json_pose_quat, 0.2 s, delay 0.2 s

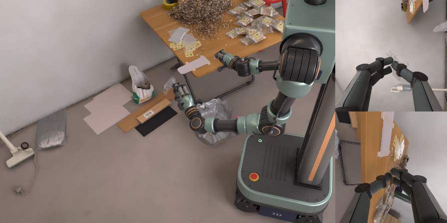R 426 -351 614, 64 -67 -38, 42 -11 90, 0, tips 0 -7 145, 12 7 146, -12 7 146. L 558 7 715, 66 -73 14, 30 9 -95, 0, tips 0 9 146, 12 -3 144, -12 -3 144. Camera 146 1086 1853, 27 -61 -75, -95 -29 -10
{"right": {"position": [0.426, -0.351, 0.614], "rotation": [0.538, 0.729, 0.396, 0.146], "gripper": 0.000, "thumb": [0.000, -0.007, 0.145], "index": [0.012, 0.007, 0.146], "middle": [-0.012, 0.007, 0.146]}, "left": {"position": [0.558, 0.007, 0.715], "rotation": [0.369, -0.146, 0.638, -0.660], "gripper": 0.000, "thumb": [0.000, 0.009, 0.146], "index": [0.012, -0.003, 0.144], "middle": [-0.012, -0.003, 0.144]}}

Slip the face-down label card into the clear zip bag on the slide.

{"right": {"position": [0.460, -0.352, 0.625], "rotation": [0.453, 0.755, 0.457, 0.129], "thumb": [0.000, -0.006, 0.145], "middle": [-0.012, 0.006, 0.146]}, "left": {"thumb": [0.000, 0.007, 0.145], "index": [0.012, -0.002, 0.143], "middle": [-0.012, -0.002, 0.143]}}
